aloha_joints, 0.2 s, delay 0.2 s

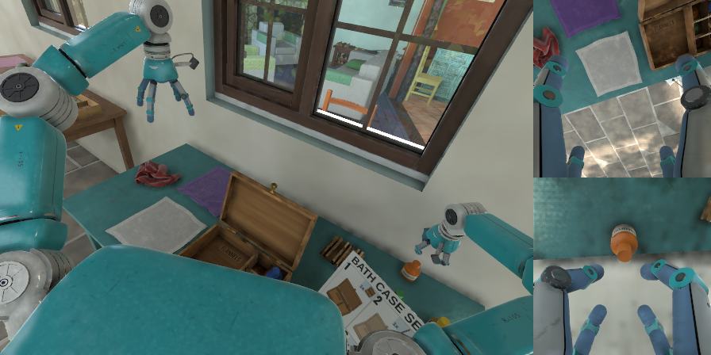R joints 82 87 -95 84 95 -60 -2, 512 -559 175, 25 -12 -96, 93 30 21, 53, tips 0 -33 123, 33 0 123, 0 33 123, -33 0 123. L joints 121 55 -83 58 -65 115 -57, 500 282 506, 0 0 -100, 0 -100 0, 126, tips 0 73 123, 73 0 123, 0 -73 123, -73 0 123. Torso joints 462. Base. Camera -104 -91 811, 78 10 -61, 20 -97 10
[2.107, 0.968, -1.451, 1.011, -1.130, 2.016, -1.002, 1.00, 0.000, 0.073, 0.123, 0.073, 0.000, 0.123, 0.000, -0.073, 0.123, -0.073, 0.000, 0.123, 1.433, 1.520, -1.651, 1.467, 1.651, -1.050, -0.040, 0.42, 0.000, -0.033, 0.123, 0.033, 0.000, 0.123, 0.000, 0.033, 0.123, -0.033, 0.000, 0.123, 0.462, 0.000, 0.000, 0.000]

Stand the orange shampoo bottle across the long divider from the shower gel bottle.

[2.109, 0.966, -1.451, 1.007, -1.131, 2.018, -1.004, 1.00, 0.000, 0.073, 0.123, 0.073, 0.000, 0.123, 0.000, -0.073, 0.123, -0.073, 0.000, 0.123, 1.351, 1.427, -1.711, 1.372, 1.656, -0.911, -0.050, 0.42, 0.000, -0.033, 0.123, 0.033, 0.000, 0.123, 0.000, 0.033, 0.123, -0.034, 0.000, 0.123, 0.461, 0.000, 0.000, 0.000]
